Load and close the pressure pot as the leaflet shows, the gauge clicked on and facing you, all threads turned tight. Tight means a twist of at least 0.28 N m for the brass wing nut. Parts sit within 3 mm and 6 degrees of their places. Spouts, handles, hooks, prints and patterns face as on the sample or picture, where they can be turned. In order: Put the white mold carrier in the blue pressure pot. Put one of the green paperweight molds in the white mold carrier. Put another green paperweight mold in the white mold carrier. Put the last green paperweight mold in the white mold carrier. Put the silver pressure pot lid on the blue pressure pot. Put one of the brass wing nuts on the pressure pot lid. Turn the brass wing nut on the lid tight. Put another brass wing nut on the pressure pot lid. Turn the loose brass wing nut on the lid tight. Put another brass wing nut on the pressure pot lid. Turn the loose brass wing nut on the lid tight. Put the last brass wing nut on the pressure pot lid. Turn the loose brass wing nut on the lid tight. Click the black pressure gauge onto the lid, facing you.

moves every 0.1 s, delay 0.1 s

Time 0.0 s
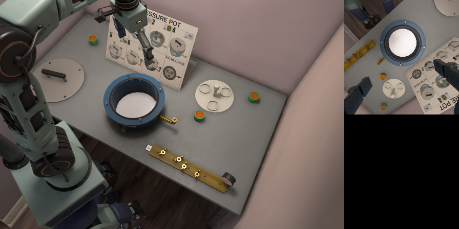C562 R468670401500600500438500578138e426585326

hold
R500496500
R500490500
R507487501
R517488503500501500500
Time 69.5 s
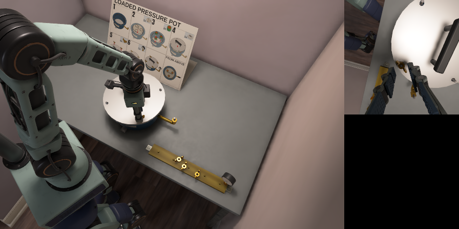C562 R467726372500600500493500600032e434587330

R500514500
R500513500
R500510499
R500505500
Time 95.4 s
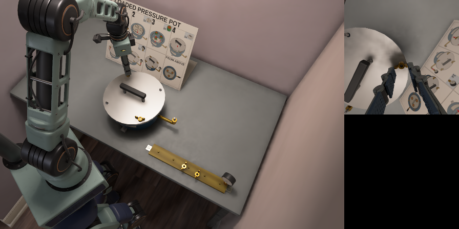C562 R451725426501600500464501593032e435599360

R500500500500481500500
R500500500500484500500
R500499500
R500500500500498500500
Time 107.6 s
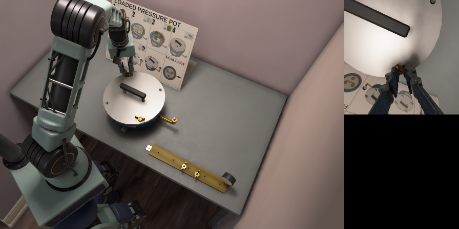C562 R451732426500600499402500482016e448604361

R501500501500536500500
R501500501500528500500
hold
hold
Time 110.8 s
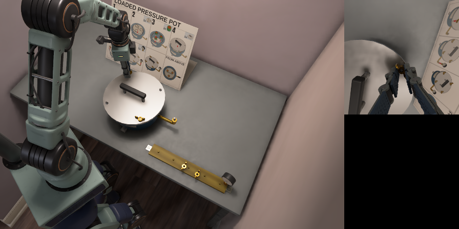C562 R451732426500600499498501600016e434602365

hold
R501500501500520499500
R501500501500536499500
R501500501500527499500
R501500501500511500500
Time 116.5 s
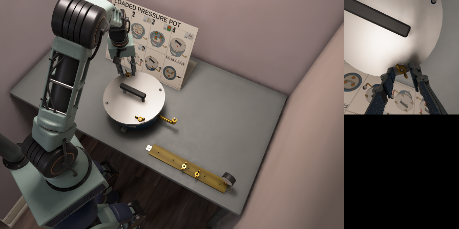C562 R451732426501600500402501481022e449604361

hold
hold
hold
hold
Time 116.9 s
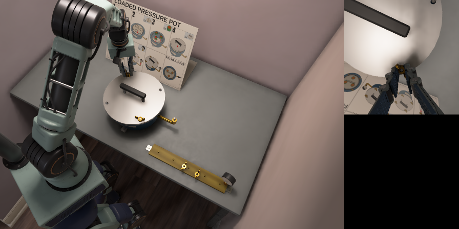C562 R451732426501600500402500481016e449604361

hold
R501500501500520500500
R501500501500536500500
R501500501500527500500
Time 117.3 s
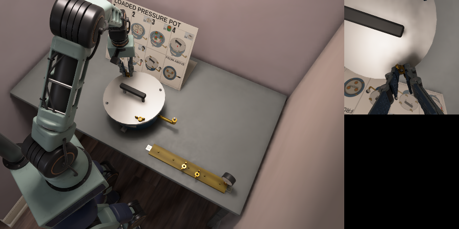C562 R451732426500600499400500506016e447603362

hold
R501500500500504500500
hold
R501500500500502500516
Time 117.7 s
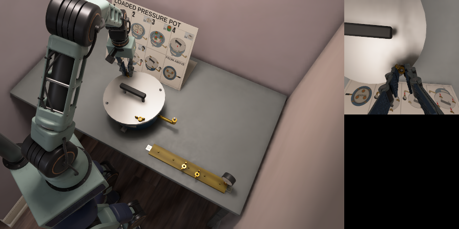C562 R451732426500600499401500515016e446603362

hold
hold
hold
hold
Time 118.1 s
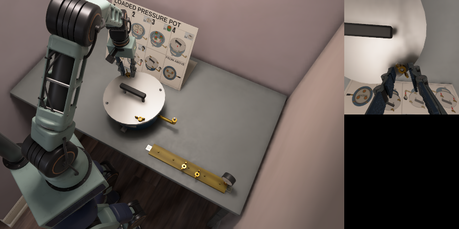C562 R451732427500600499401500516032e446603362

hold
R500494500
R500485500
R501471498500499500500
R503462495500496500500
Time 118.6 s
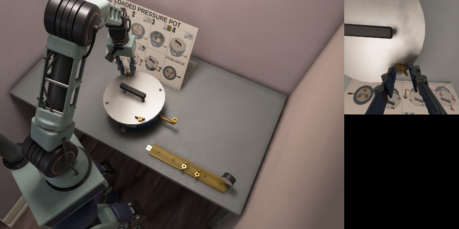C562 R451728426500600499401500516032e444600358

R509458485500491500500
R516463475500487500500
R523476465500485500500
R526491458500484500500
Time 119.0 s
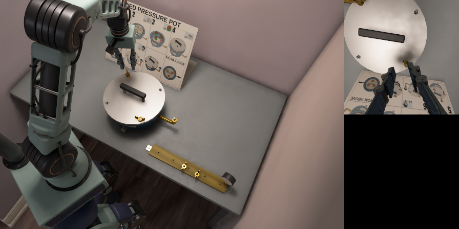C562 R456711418500600500400500501032e441593344

R528503456499484500500
R528509456499485500500
R528512456499485500500
R528512456500484500500
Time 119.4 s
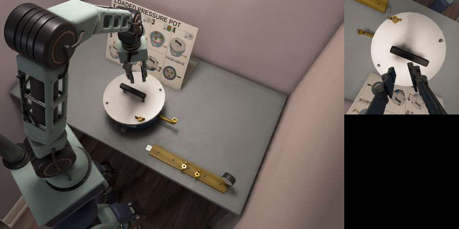C562 R468713400500600500402500478032e440589334

R528512456500484500500
R528512456499485500524
R528511457499484499500
R528511455500484499500
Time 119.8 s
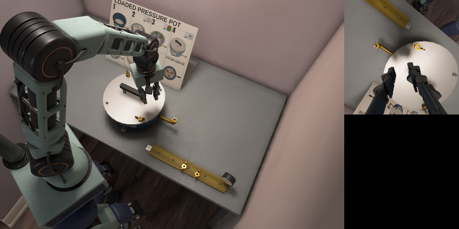C562 R480718381500600500410500457035e442589327

R528511455500484500500
R528512456499484500500e514503484
R528512456499484499500e515504483
R527512457500485499500
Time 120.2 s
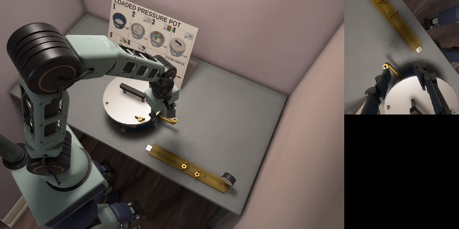C562 R493723361500600500423500436056e448590320

R527512457500485499500
R527514458499484500500
R525521461499484500500
R522530465499485499500
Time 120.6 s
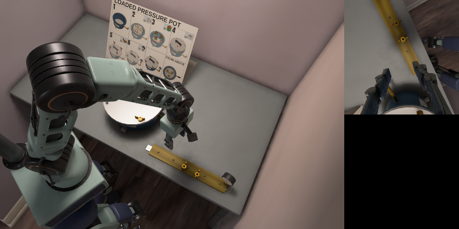C562 R504729343499600500440500420056e457594312

R516538475500486499500
R509539486500487499500
R504530494499492499500
R501519499
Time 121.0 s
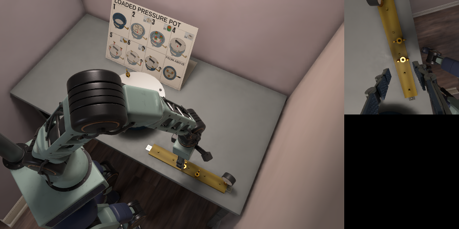C562 R510745333499600500457500410056e470602309

R500509501
R500503500500500500500
hold
hold
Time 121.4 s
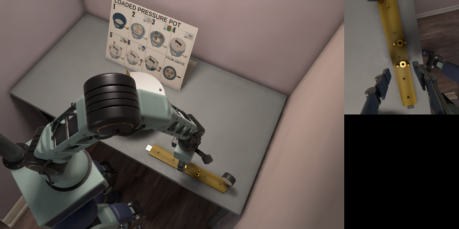C562 R511748333500600500458500409056e471603310

R499505500500504500500
R499512499500509500500
R499518499500511500500
R499520498500510499500
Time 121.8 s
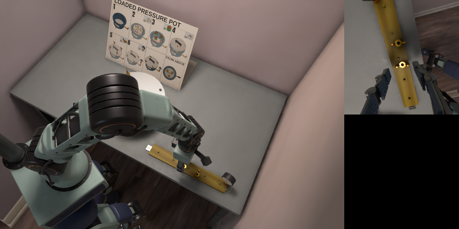C562 R510752333500600500450500413056e474606312

R499518499500506499500
R500512500500502500500
hold
R500501500
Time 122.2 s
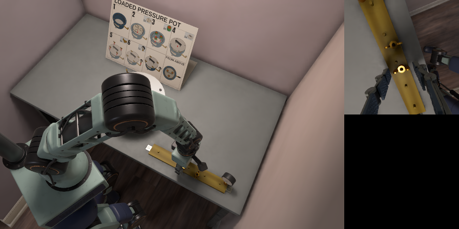C562 R510758333500600500444500417056e478609314

R500500500500500500473
hold
hold
hold
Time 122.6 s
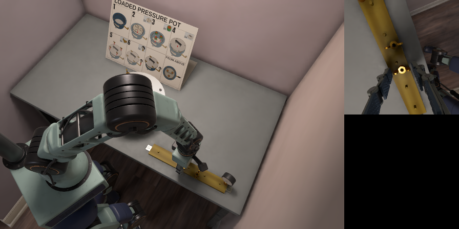C562 R510758333500600500444500417040e478609314

hold
hold
hold
hold
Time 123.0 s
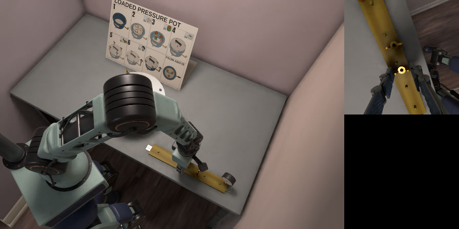C562 R510759333500600500444500417039e478609314

R500493500
R499484501
R498470504
R497459509
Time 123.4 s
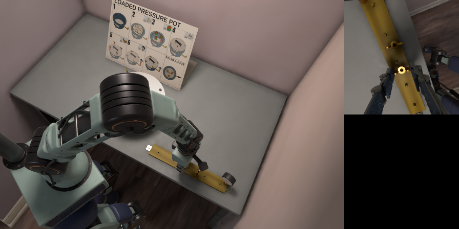C562 R510754333500600500444500417039e473604312

R494456521
R489461533
R486470543
R484478549
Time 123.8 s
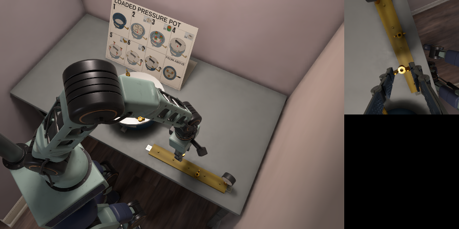C562 R506736344501600500444500417039e461596316

R484483551
R484484551
R485483551
R484482551
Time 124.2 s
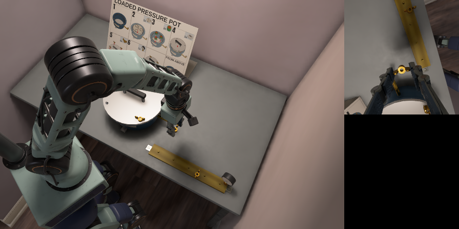C562 R499728365500600499444500417039e456594324

R484483551
R484483551
R484483552
R485484551
